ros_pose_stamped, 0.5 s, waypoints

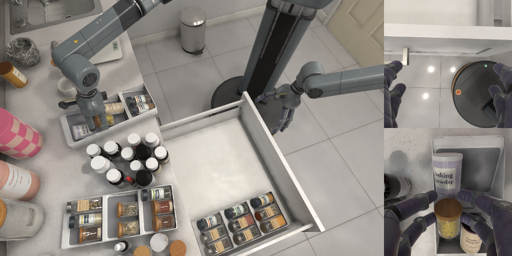R 812 -531 986, 18 -15 -97, -61 -79 1, 32, tips 22 -26 176, 22 26 175, -22 29 177, -22 -28 177. L 399 98 844, 24 -24 -94, -70 -71 0, 151, tips 22 88 176, 22 -88 176, -22 -88 176, -22 88 176. Camera 1009 -23 1755, -39 -18 -90, -42 91 0
right_pose: {position: {x: 0.8123, y: -0.5306, z: 0.9864}, orientation: {x: 0.940, y: -0.321, z: 0.109, w: 0.040}}
right_gripper: {position: 0.0323}
right_thumb: {thumb_x: 0.0221, thumb_y: -0.0257, thumb_z: 0.1757}
right_index: {index_x: 0.0221, index_y: 0.0258, index_z: 0.1754}
right_middle: {middle_x: -0.0221, middle_y: 0.0289, middle_z: 0.1766}
right_ring: {ring_x: -0.0221, ring_y: -0.0284, ring_z: 0.1766}
left_pose: {position: {x: 0.3989, y: 0.0984, z: 0.8438}, orientation: {x: 0.911, y: -0.375, z: 0.159, w: 0.068}}
left_gripper: {position: 0.1513}
left_thumb: {thumb_x: 0.0221, thumb_y: 0.0876, thumb_z: 0.1759}
left_index: {index_x: 0.0221, index_y: -0.0877, index_z: 0.1759}
left_middle: {middle_x: -0.0221, middle_y: -0.0877, middle_z: 0.1759}
left_ring: {ring_x: -0.0221, ring_y: 0.0877, ring_z: 0.1759}

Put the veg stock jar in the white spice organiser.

right_pose: {position: {x: 0.8134, y: -0.5309, z: 0.9849}, orientation: {x: 0.940, y: -0.321, z: 0.111, w: 0.041}}
right_gripper: {position: 0.0636}
right_thumb: {thumb_x: 0.0221, thumb_y: -0.0408, thumb_z: 0.1763}
right_index: {index_x: 0.0221, index_y: 0.0412, index_z: 0.1760}
right_middle: {middle_x: -0.0221, middle_y: 0.0257, middle_z: 0.1717}
right_ring: {ring_x: -0.0221, ring_y: -0.0277, ring_z: 0.1722}
left_pose: {position: {x: 0.3993, y: 0.0982, z: 0.8436}, orientation: {x: 0.911, y: -0.374, z: 0.159, w: 0.068}}
